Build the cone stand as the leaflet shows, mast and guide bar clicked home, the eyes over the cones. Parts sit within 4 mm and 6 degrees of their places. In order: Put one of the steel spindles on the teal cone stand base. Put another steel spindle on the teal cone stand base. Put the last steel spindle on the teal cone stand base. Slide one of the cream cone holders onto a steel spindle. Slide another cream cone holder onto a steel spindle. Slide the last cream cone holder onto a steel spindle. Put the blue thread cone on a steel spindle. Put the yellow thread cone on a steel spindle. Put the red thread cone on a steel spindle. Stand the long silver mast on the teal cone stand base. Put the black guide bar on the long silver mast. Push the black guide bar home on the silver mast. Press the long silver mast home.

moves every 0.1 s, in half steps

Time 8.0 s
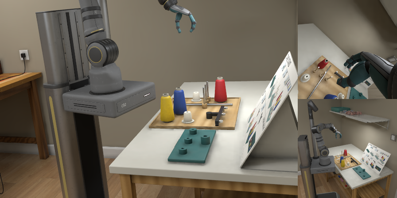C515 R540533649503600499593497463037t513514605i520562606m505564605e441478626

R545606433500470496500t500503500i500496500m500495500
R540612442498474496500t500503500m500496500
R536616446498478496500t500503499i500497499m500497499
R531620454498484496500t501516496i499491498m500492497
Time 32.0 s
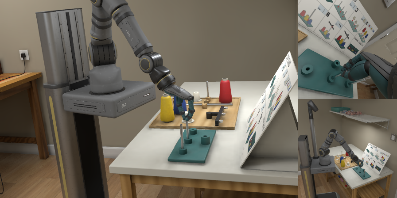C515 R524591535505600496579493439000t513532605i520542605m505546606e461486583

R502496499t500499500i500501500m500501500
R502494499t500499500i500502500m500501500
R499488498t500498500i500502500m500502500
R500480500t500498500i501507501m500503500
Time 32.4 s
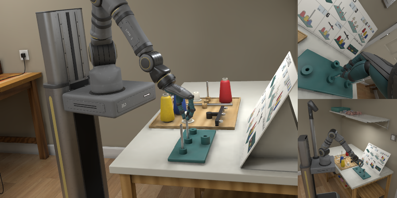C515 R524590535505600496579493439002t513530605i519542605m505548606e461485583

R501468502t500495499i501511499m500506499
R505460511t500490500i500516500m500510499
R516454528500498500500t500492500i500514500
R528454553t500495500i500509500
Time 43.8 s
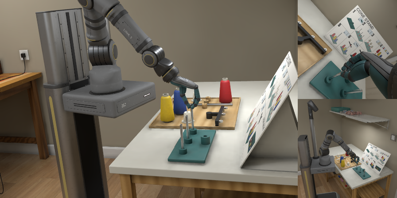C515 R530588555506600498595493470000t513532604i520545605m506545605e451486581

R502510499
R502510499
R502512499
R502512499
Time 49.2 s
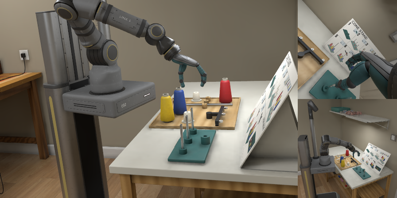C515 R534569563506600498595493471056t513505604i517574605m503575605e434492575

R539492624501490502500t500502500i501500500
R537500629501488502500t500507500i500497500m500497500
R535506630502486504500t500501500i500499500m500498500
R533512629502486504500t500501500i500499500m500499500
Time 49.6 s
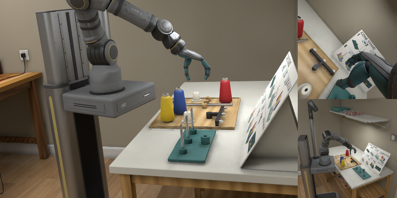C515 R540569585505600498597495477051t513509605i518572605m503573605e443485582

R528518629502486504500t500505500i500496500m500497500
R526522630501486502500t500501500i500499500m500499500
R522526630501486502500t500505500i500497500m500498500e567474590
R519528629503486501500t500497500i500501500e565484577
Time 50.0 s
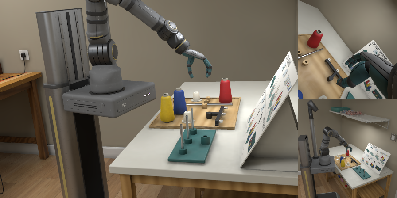C515 R545572607503600499599497485047t513511605i518571605m503572605e455480595

R516532626503486501500i500500499e564498549
R514534623501486502500i500501500
R512540623501486502500
R510546624501486502500
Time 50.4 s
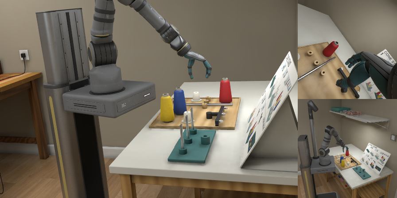C515 R547578627502600499600498492050t513509605i518571605m503571605e467480600

R507552626502486504500
R502556626501486502500i500499500
R500560621501488502500
R496562614501490502500
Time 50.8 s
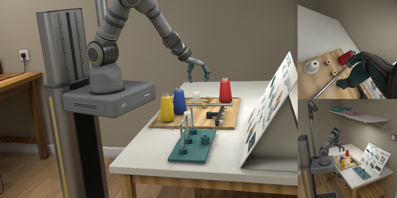C515 R548587648501600500600499500050t513508605i518571605m503571605e485489598

R492560597
R493556580500496500500
R494546555
R496534533
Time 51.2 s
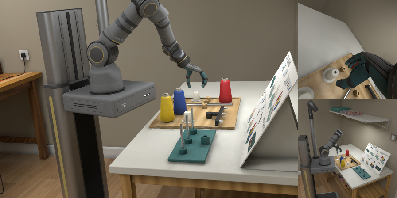C515 R548596662500600500600500502050t513508605i518570605m503571605e498499604

R496520515
hold
hold
hold
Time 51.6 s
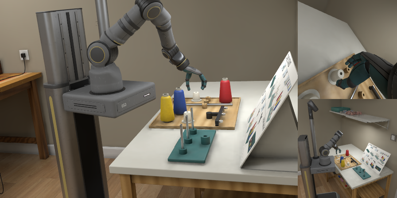C515 R547600665500600500600500503050t513508605i518570605m503571605e501501606

hold
hold
hold
R501496497
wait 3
R499506498t500501500i500498500m500498500
R499516498t500505500i500495500m500495500
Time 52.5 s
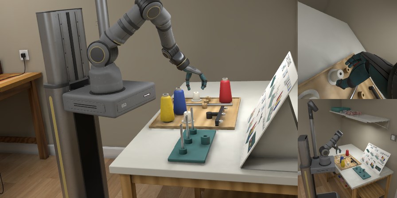C515 R547600665500600500600500503049t513508605i518570605m503571605e501501606

R499528498m500495500
R501536497i500495500m500495500
R499534498t500504500i500495500m500495500
R499526498t500504500i500495500m500494500
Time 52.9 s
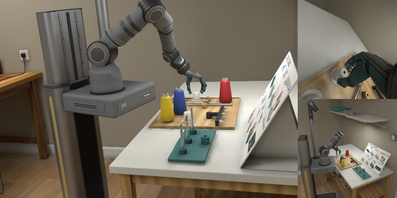C515 R547605665500600500600500503039t513513605i518564605m503565606e503504607

R499514498t500504500i500495500m500495500
Rt500504500i500495500m500494500
Rt500504500i500495500m500494500
Rt500505500i500494500m500494500
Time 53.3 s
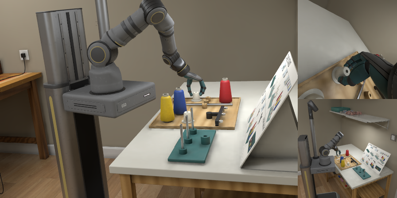C515 R547607665500600500600500503028t513517605i518558605m503558606e504506607

Rt500505500i500494500m500494500
Rt500502499i500499499m500499499
Rt500509498i500495498m500497498
Rt501517496i500491497m500496498
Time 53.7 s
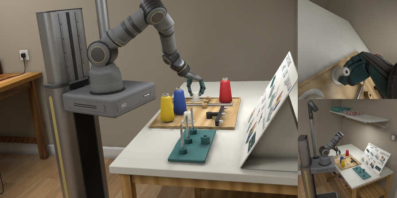C515 R547607665500600500600500503025t513518605i518556605m503556605e504506607

R499494498t501521494i499488496m500494497
R500484496
R500472482i499488496m501492497
R499460458t502519495e468466467
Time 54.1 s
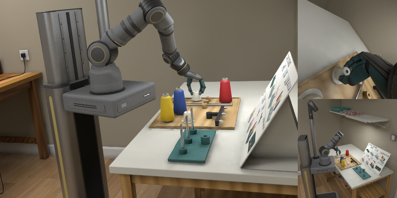C515 R547605664500600500600500503023t513520604i517556605m503556605e503504606

R498450429501502502500
R496444402501506502500
R495442382500510500500
R491444373500514500500
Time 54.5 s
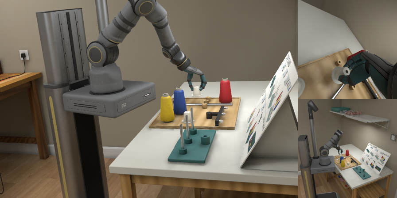C515 R547596650500600500600500500023t513520604i518555605m504555605e493495598

R488448368500516500500
R487452366500518500500
R486456364498518501500
R484458363498520501500
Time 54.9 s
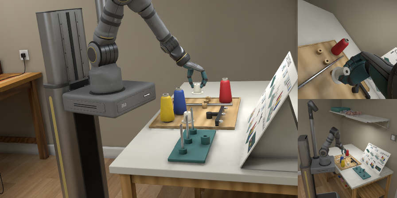C515 R545588628500600501600500491023t513520604i518555605m504555605e475484597

R481462362498520501500
R481464362500522500500
R480468369500522500500
R482472382500520500500
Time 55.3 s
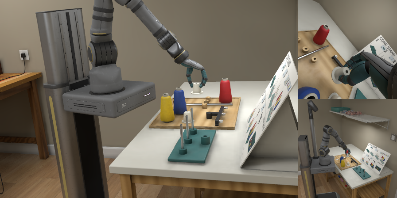C515 R542582606500600500598500479023t513520604i518555605m504555605e462478607

R483476393500518500500e476494514
R482480397500516500500e479498488
R482480395500516500500
R478480393500516500500
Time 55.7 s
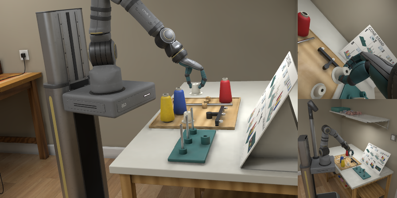C515 R539578588500600500595500469023t513520604i518555605m504555605e458478607

R475482383498518501500
R470482372498520501500
R468484364498522501500
R465486361500524500500
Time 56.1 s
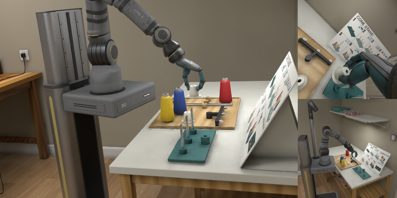C515 R535575568500600500591500459023t513520604i518555605m504555605e452479596

R463490362500522500500
R460494361500522500500
R460498361500520500500
R458502362498520501500e467538434
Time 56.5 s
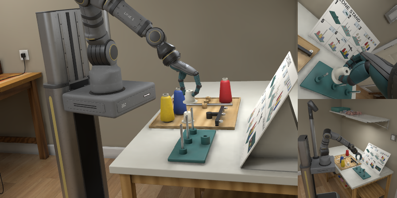C515 R528574545500600501585500448023t513520604i518555605m504555605e446484585

R458506365498518501500
R457512372498516501500
R459516386
R465520406500506500500
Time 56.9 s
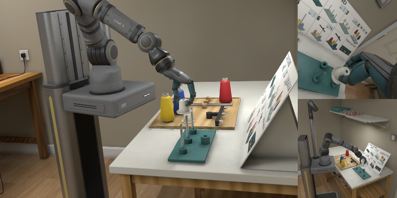C515 R522575526500600500580500441023t513520604i518555605m504555605e440492574

R474520435
R484518459
R493512481
R498506492
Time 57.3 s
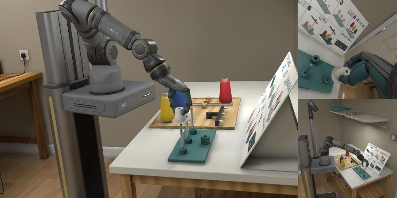C515 R518579514500600500579500439023t513520604i518555605m504555605e438497569

hold
hold
Rt501520494m500493498
hold
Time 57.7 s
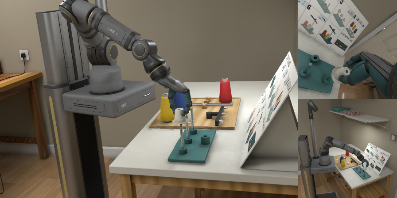C515 R518579514500600500579500439023t513520604i518555605m504555605e438497568

hold
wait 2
R501500502
hold
hold
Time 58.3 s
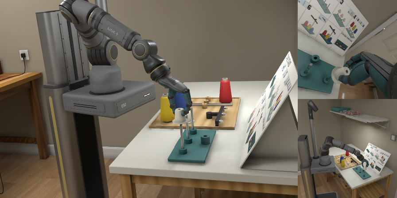C515 R518579514500600500579500439022t513520604i518555605m503555605e438497569

hold
R502502499498500501500
R502504499496500502500
R503506501495500503500
R502508499495500503500
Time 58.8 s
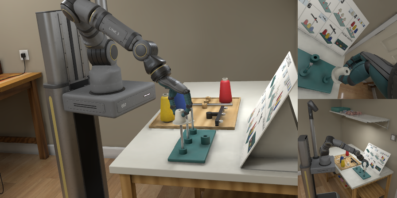C515 R518580514499600499579500439022t513520604i518555605m503555605e440496569

R503512501
R500520500
R500524500
R500530500
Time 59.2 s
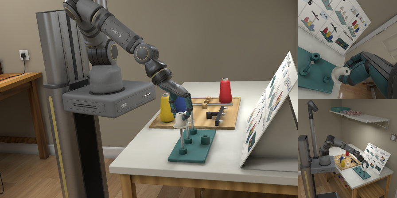C515 R518583514499600497580499439022t513520604i518555605m503555605e442495569

R500542500
R501554502
R502564499
R500566500
